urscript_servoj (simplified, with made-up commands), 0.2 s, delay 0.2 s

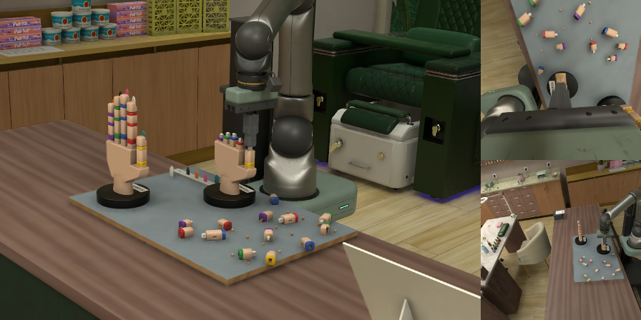R joints 48 0 -13 106 0 73 -54, 229 -347 177, 0 0 -100, -13 -99 0, 0. Torso joints 317. Base. Camera 1429 -1541 670, -68 66 -30, 69 72 3
servoj([0.8415, 0.0053, -0.2305, 1.8569, 0.0020, 1.2822, -0.9462])
rq_move(255)
set_torso([0.317])
set_base([0.000, 0.000, 0.0000])

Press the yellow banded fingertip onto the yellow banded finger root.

servoj([0.8379, -0.0028, -0.2308, 1.8154, -0.0012, 1.3303, -0.9419])
rq_move(195)
set_torso([0.318])
